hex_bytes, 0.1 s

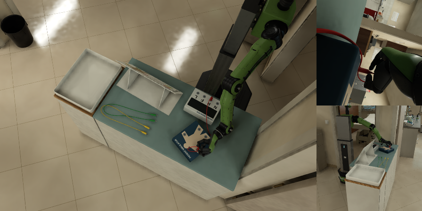R 286 1617 405, -95 29 -9, 5 -14 -99, 5, tips 17 33 107, 18 61 108, 7 43 72, -10 40 63. Base. Camera 2526, 3 92 39, 100 -3 0

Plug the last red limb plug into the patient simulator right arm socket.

7F08047DA7F57EC814DD6800800800800800800800800800800800800800800800
